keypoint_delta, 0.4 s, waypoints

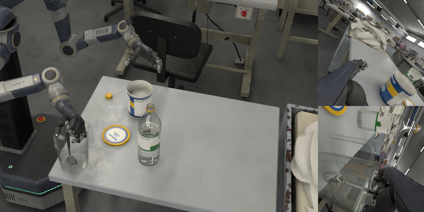R -265 1063 987, -20 50 -84, 97 0 -23, 12, tips 18 27 107, 17 66 108, 6 43 74, -10 41 66, -21 40 59. L -25 1109 1488, -14 31 -94, -99 0 14, 96, tips 15 25 115, 21 -119 116, 4 -119 117, -13 -120 113, -28 -115 94. Camera 1209, 3 67 74, 100 -4 0

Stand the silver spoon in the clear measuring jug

R500465500504500499496500501t500500500i501500500m500501500r500499500l500499501 L500500501t500500500i500500500r500500500l500498499
